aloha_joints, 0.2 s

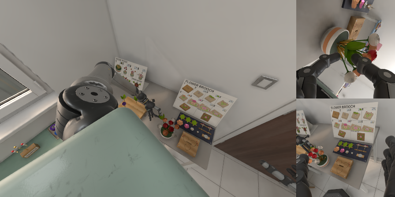R joints -10 49 26 131 -67 4 168, 475 -236 442, 55 71 -44, 68 -69 -25, 126, tips 0 -75 145, 23 74 147, 0 74 147, -23 74 147. L joints 54 63 -115 76 4 50 -123, 431 300 124, 15 -86 -49, 37 -41 84, 17, tips 0 18 145, 23 -102 130, 0 -16 147, -23 -99 133. Torso joints 927. Base. Head 49 52. Camera 103 57 867, 40 47 -79, 76 -65 0
[0.943, 1.104, -2.015, 1.319, 0.075, 0.878, -2.140, 0.13, 0.000, 0.018, 0.145, 0.023, -0.102, 0.130, 0.000, -0.016, 0.147, -0.023, -0.099, 0.133, -0.182, 0.847, 0.453, 2.286, -1.170, 0.070, 2.931, 1.00, 0.000, -0.075, 0.145, 0.023, 0.074, 0.147, 0.000, 0.074, 0.147, -0.023, 0.074, 0.147, 0.927, 0.000, 0.000, 0.000, 0.857, 0.908]

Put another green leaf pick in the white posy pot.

[1.042, 1.170, -2.068, 1.365, -0.016, 0.879, -2.168, 0.20, 0.000, 0.022, 0.145, 0.023, -0.102, 0.130, 0.000, -0.020, 0.147, -0.023, -0.103, 0.129, -0.183, 0.847, 0.454, 2.287, -1.170, 0.071, 2.931, 1.00, 0.000, -0.075, 0.145, 0.023, 0.074, 0.147, 0.000, 0.074, 0.147, -0.023, 0.074, 0.147, 0.927, 0.000, 0.000, 0.000, 0.855, 0.906]
